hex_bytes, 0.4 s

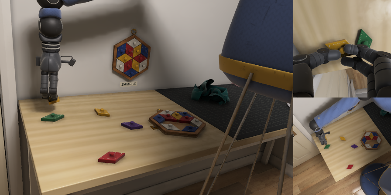R -323 354 869, -1 100 2, 21 2 -98, 2, tips 0 -15 159, 15 13 160, -15 8 159. Base. Camera 1216, 4 34 94, 99 -12 0

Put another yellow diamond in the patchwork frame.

C678EC7D77EC7F0A3BFFF800800800800800800800800800800800800
